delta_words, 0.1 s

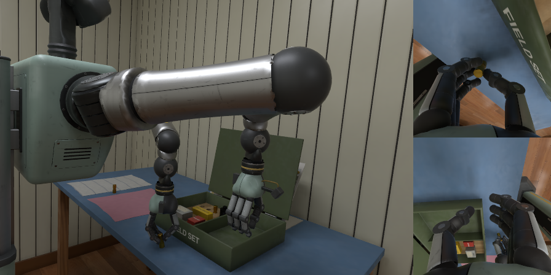R 130 303 684, 0 100 1, -71 1 -70, 28, tips 0 -24 145, 23 22 146, 0 22 146, -23 22 147. L -116 425 828, 0 100 -1, 100 0 -1, 10, tips 0 10 142, 23 -9 144, 0 -18 147, -23 -8 144. Base. Camera 1266, 1 11 99, 100 -7 0

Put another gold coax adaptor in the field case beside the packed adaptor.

R open 1t500500500i500500500m500500500r500500500 L up 7 close 10t500490496i500503499m500516494r500504498 B500500500
